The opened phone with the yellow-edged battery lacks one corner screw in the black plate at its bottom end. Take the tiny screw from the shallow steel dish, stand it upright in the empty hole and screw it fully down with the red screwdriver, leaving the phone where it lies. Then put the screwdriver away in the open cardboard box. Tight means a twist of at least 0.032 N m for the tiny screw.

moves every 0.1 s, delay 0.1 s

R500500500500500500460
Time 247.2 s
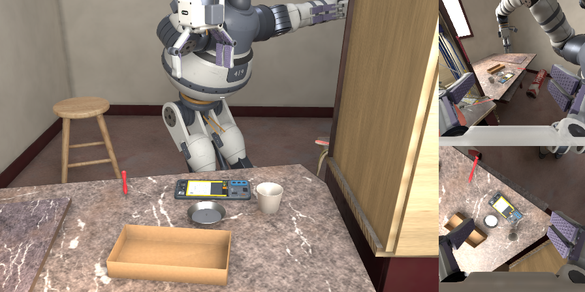C525 R497551458500600500571500571120e518491522 L582532546426507433435516574120e620537651

R501508490502497500460e503508486
R502520474504493500460e505522465
R501532462505489501500e503530453
R500538460504485501500e496528455
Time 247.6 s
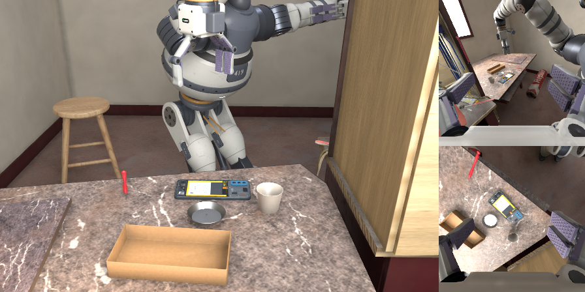C525 R497555452499600504566497575115e519494516 L582532546426507433435516574120e620536651

R498537464502482501460e492522463
R498536468500481500460e491519470
R500533471498481499460
R502531474497481498460
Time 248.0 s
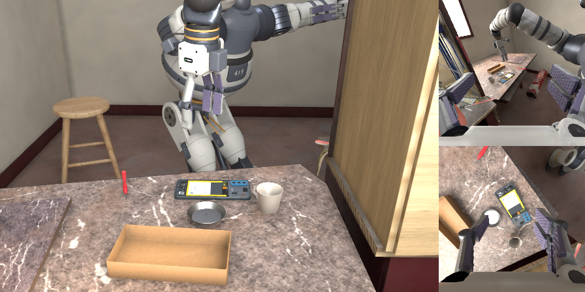C525 R497569438497600508547495588080e516504500 L582532546426507433435516574120e620536651

R505527476496481497460
R508524477495481496460
R510524476495481496476
R510525475495481496500
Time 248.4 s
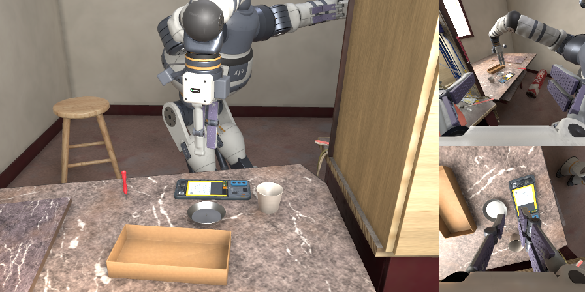C525 R499580429499600503523497597015e513510493 L582532546426507433435516574120e620536651

R507529476497483497500
R503532478498486498500
R500532484498490499500
R500528491
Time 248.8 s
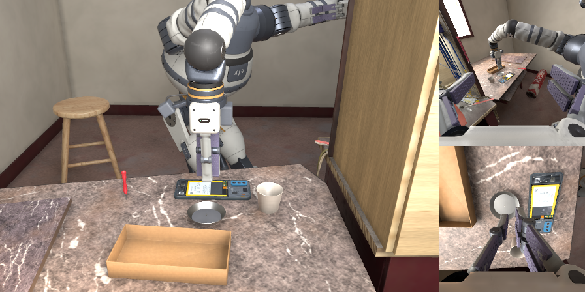C525 R501591420501600501503499600012e509517485 L582532546426507433435516574120e620536651

R501518497499498499500
R500509500
R500502499
hold
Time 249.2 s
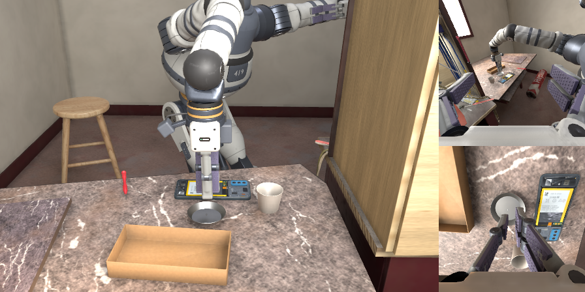C525 R501598419502600501499499600012e508521483 L582532546426507433435516574120e620536651

hold
R501503499500500500495
R501507498
R502512496
R502514495
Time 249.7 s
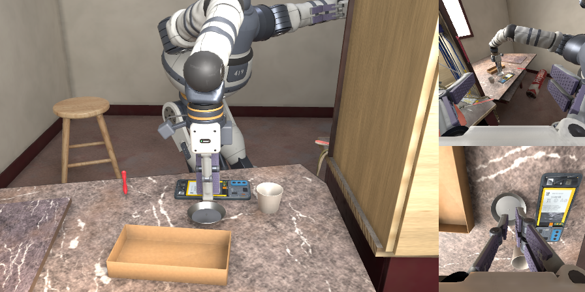C525 R501599418502600500499500600013e507522482 L582532546426507433435516574120e620536651

R502513496
R501512497499501500500
R501509498
R500507499
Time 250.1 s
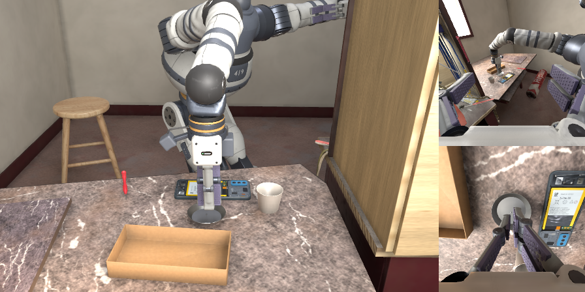C525 R502604417502600500500500600005e507526481 L582532546426507433435516574120e620536651

R500504500
hold
hold
hold
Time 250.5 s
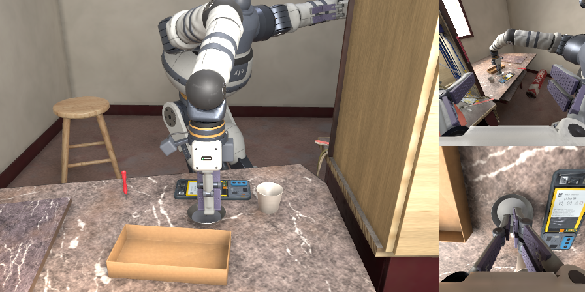C525 R502606417502600500500500600005e507527480 L582532546426507433435516574120e620536651

R500501500
R500503500500499500500
R500505501
R500505500500499500500
R500504500
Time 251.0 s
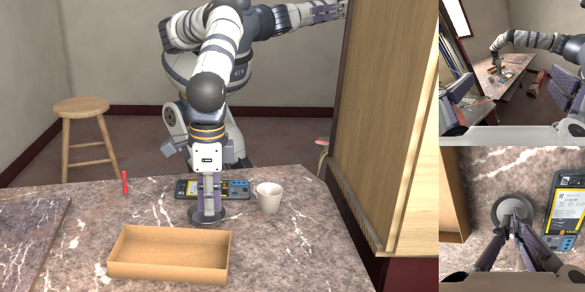C525 R502607417502600500499500600005e507527480 L582532546426507433435516574120e620536651

hold
R500501500
R500501500
R500502500
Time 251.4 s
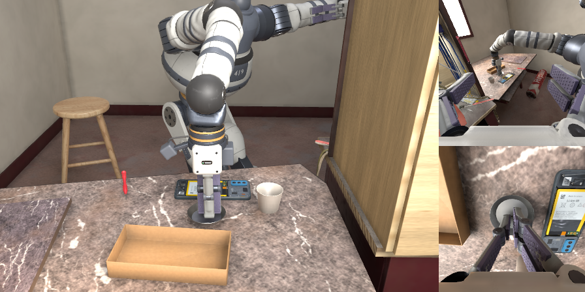C525 R502608417502600500499500600005e507528480 L582532546426507433435516574120e620536651

hold
R500500500
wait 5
R500500500500500500495
hold
hold
hold
hold
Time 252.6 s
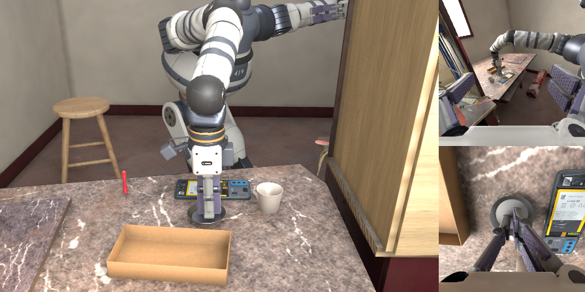C525 R502608417502600500499500600005e507528480 L582532546426507433435516574120e620536651

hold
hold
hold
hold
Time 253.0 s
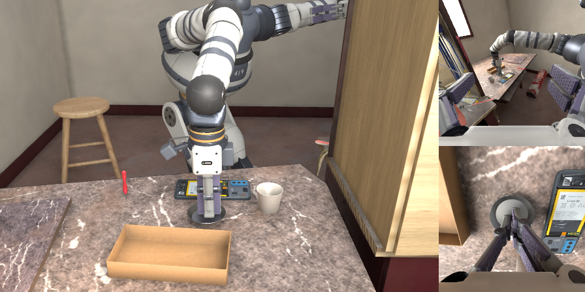C525 R502608417502600500499500600001e507528480 L582532546426507433435516574120e620536651

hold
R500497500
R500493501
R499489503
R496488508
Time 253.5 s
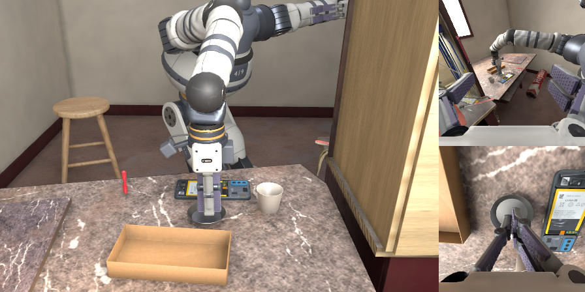C525 R502606417502600500499500600001e507527480 L582532546426507433435516574120e620536651

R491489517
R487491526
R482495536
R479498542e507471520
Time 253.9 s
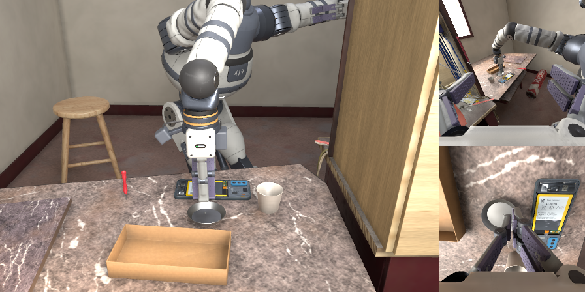C525 R498602424503600499499501600000e509519484 L582532546426507433435516574120e620536651

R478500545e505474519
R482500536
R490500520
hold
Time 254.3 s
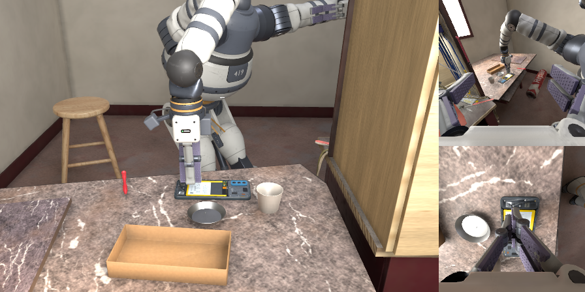C525 R490602439503600499499501600000e510508492 L582532546426507433435516574120e620537651

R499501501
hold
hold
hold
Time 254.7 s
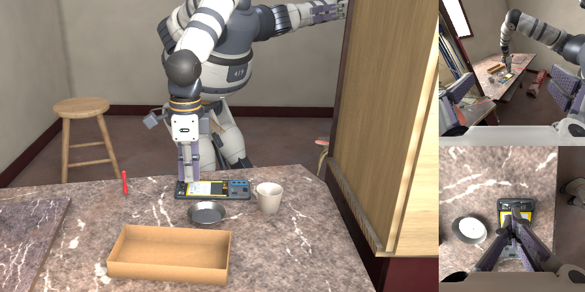C525 R490602440502600500499500600000e510508492 L582532546426507433435516574120e620537651

R503500494500507500510
R506500487500514500508
R508500483500519500500
R508500482500519501500
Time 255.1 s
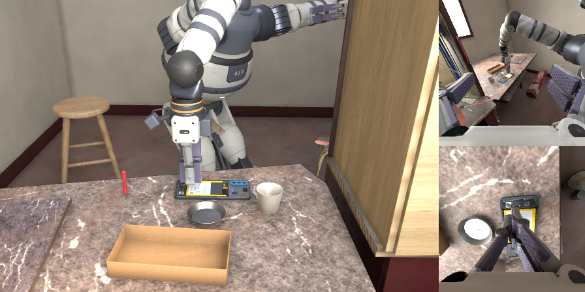C525 R491602437502600500511500599000e511509491 L582532546426507433435516574120e620537651

R508499483500519501500
R508499483500519500500
R508500483500519500500
R508500483500519500500
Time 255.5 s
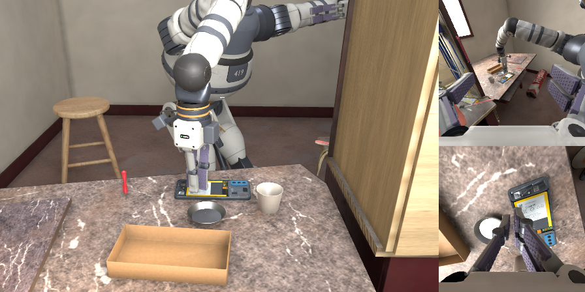C525 R495602430501600500536500593006e512515489 L582532546426507433435516574120e620537651

R508500483500519500500e502517493
R508500483500519500500
R508500483500519500500
R508500482499519501500
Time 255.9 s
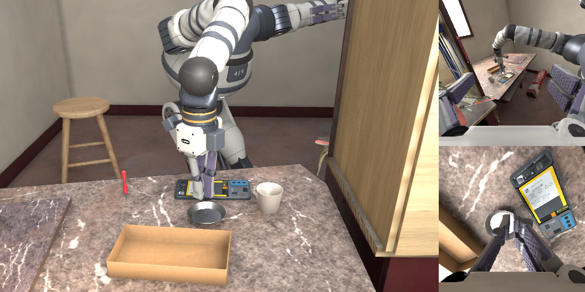C525 R498602424500600500558499581006e513521486 L582532546426507433435516574120e620537651

R507501484499518500500
R506504486500515500500
R504507490500510500500
R502508495
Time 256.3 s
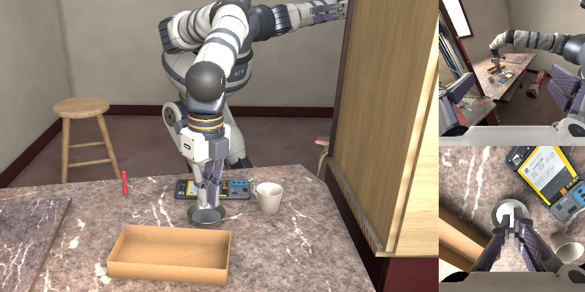C525 R500603418500600501575500566006e511527482 L582532546426507433435516574120e620537651

R501508499
R500506500
R500504500
hold
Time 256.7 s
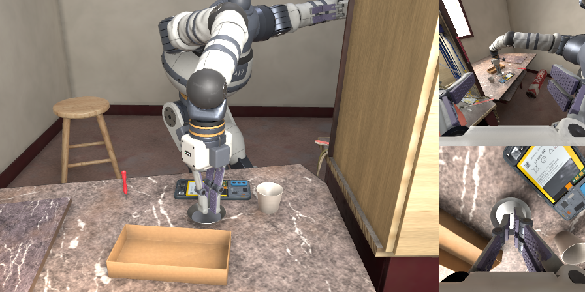C525 R501606417500600500577500564006e510530481 L582532546426507433435516574120e620537651

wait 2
R500501500
R500503500
R500505500
R500505500
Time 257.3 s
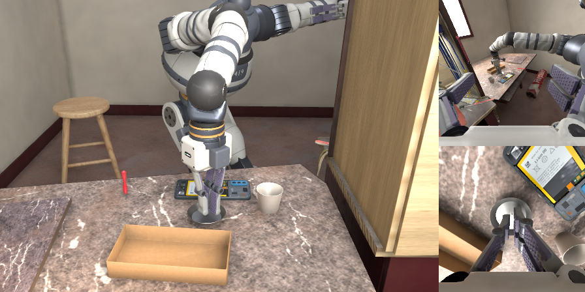C525 R501606417500600500576500564006e510530481 L582532546426507433435516574120e620537651

R500504500
hold
R500501500
R500501500
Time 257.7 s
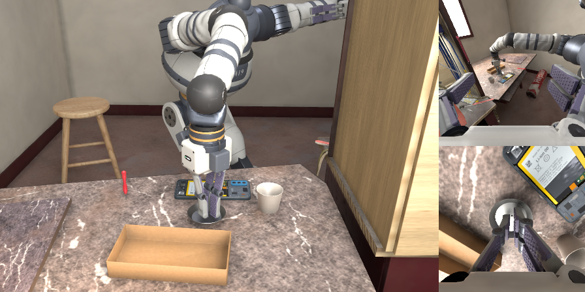C525 R501608417500600500576500564006e510531481 L582532546426507433435516574120e620537651

hold
R500502500
hold
R500500500
hold
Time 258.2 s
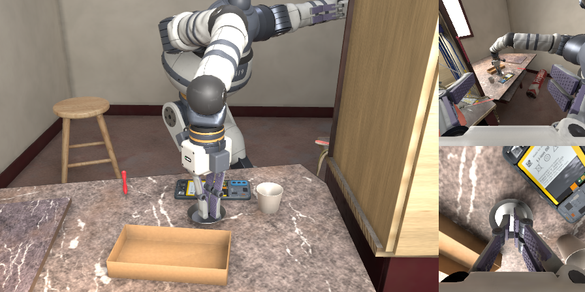C525 R501608417500600500576500564006e510531481 L582532546426507433435516574120e620537651

hold
hold
hold
hold
R500500500500500500495
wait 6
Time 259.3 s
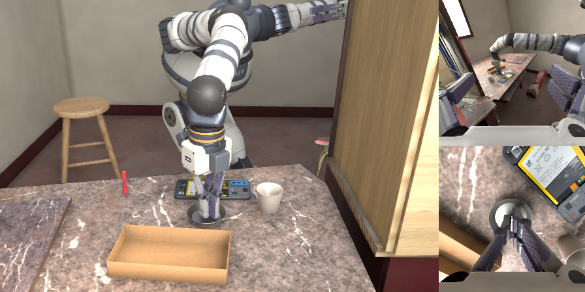C525 R501608417500600500576500564002e510531481 L582532546426507433435516574120e620537651

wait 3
R500497500500499500500
R500493500500497500500
R499489502500494500500
R498488506500491500500
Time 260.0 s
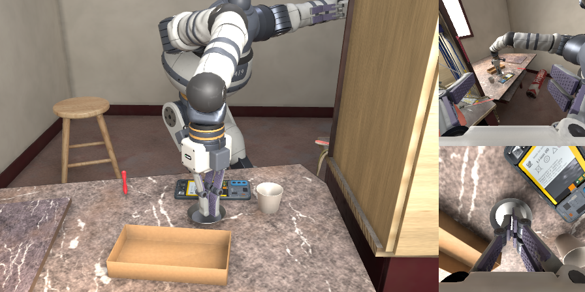C525 R501606417500600500575500566002e510530481 L582532546426507433435516574120e620537651

R495490513500486500500
R491492520500483500500
R487495526500481500500
R486497530501480501500
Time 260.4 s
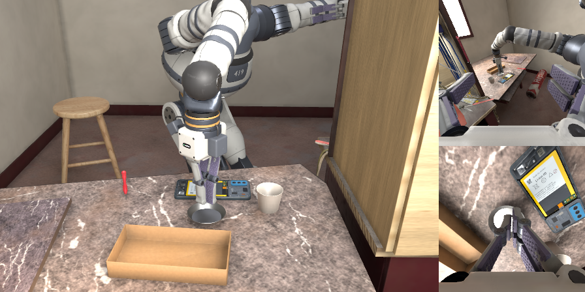C525 R498603423501600499561500579002e512523484 L582532546426507433435516574120e620537651

R485499533501479501500e505477515
R484500534501479501500e503477515
R484500535501480500500e500478514
R484501534501480500500
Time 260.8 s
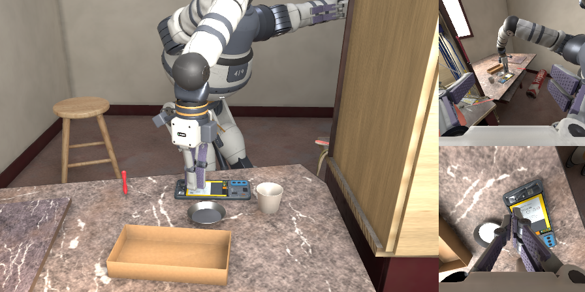C525 R492602435500600499537501593002e513513490 L582532546426507433435516574120e620537651

R486503529501482500500
R489504523501485501500
R492506517501488501500
R495506512501490501500
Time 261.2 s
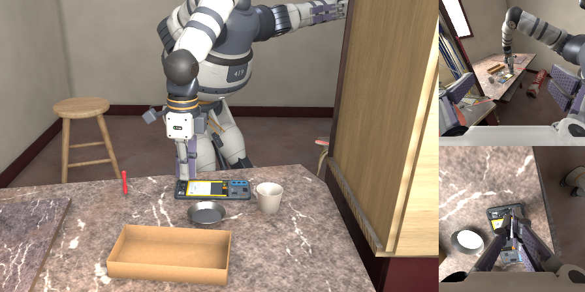C525 R487604446500600500515500599002e511506494 L582532546426507433435516574120e620537651

R496505508500493500500
R498504505500495500500
hold
R499501501
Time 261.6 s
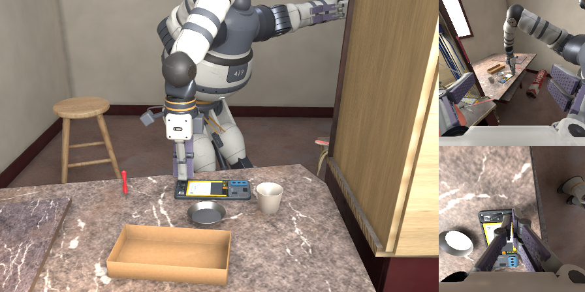C525 R486605449500600500505500600002e509504495 L582532546426507433435516574120e620537651

hold
hold
hold
R500501500
R500503500
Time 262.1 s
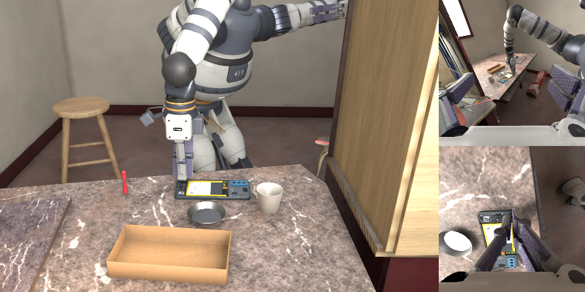C525 R486606449500600500505500600002e509504494 L582532546426507433435516574120e620537651

R500504500
R500504500
hold
hold
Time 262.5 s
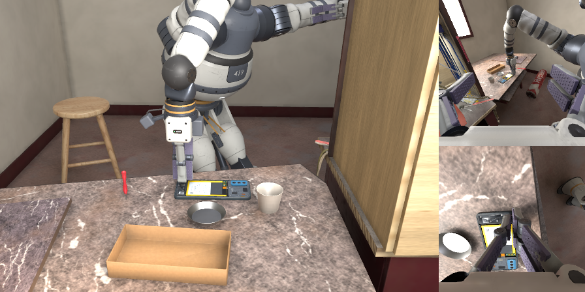C525 R486607449500600500505500600002e509505494 L582532546426507433435516574120e620537651

R500501500
hold
hold
hold
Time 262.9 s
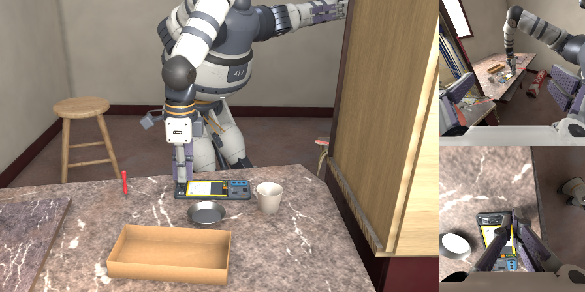C525 R486607449500600500505500600002e509505494 L582532546426507433435516574120e620537651

R501500500
hold
hold
hold
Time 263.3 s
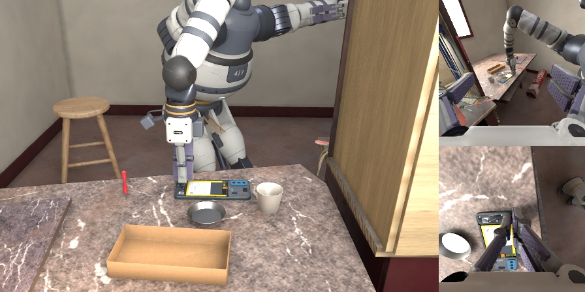C525 R486607449500600500505500600002e509505494 L582532546426507433435516574120e620537651

hold
R500501500
hold
R500501500
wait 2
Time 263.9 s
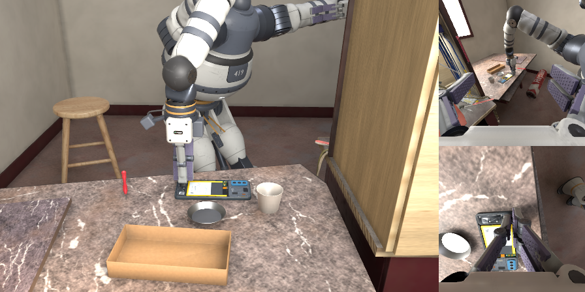C525 R486607449500600500505500600002e509505494 L582532546426507433435516574120e620537651

hold
R500501500500500500510
R500501500500500500504
hold
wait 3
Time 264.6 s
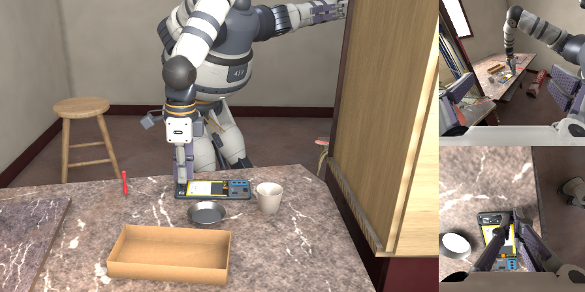C525 R486607449500600500505500600010e509505494 L582532546426507433435516574120e620537651

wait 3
R499496500
R498490499e504497505
R495483496498502502500
R489480492496505504500
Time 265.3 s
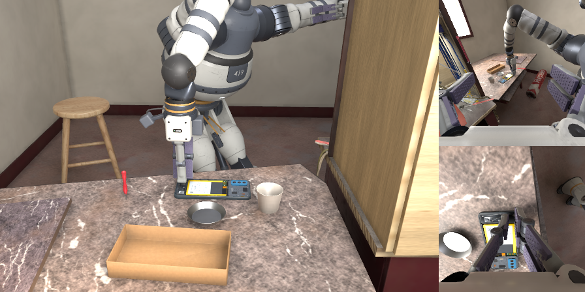C525 R486606449500600500505500600010e509504494 L582532546426507433435516574120e620537651

R482482486493508506500
R476485480490511509500
R475488477487512510500
R478489476486511510520
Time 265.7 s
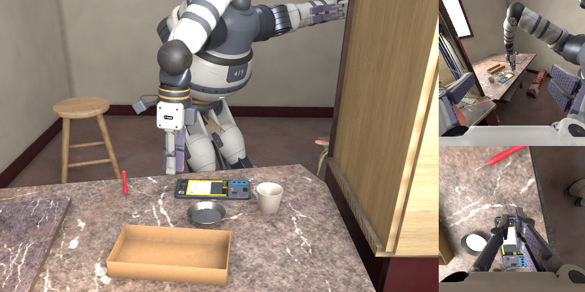C525 R479599444492599492514509599010e511503497 L582532546426507433435516574120e620537651

R481491477485510510500
R482493478484509510500e516510504
R484495480483508510500
R485496481482507510500
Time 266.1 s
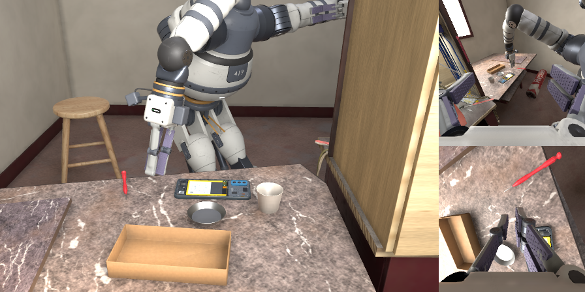C525 R471595435478594475525530592019e515506498 L582532546426507433435516574120e620537651

R487497482482507510500
R487499484482506510500
R487500487482505510500
R485502490482505510500
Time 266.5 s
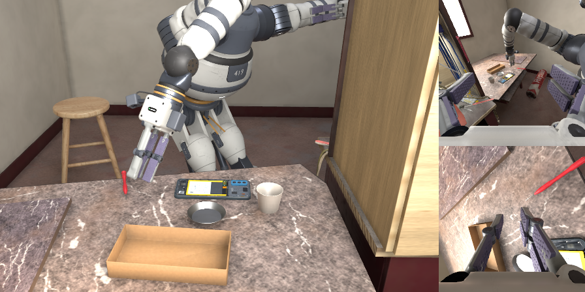C525 R466594428463583457528554580030e519509498 L582532546426507433435516574120e620536651

R484502494482505510500e466482487
R485503497482504510500e462486483
R486503499481502509500
R487503500481501508500
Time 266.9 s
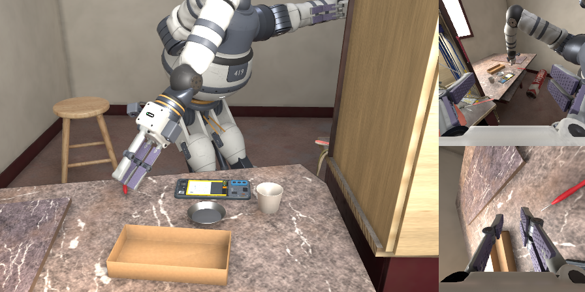C525 R460595425450565442524574562030e510504494 L582532546426507433435516574120e620536651

R486503503480500507500
R485502507480499507500
R485502511480497507500
R485501514481495507500
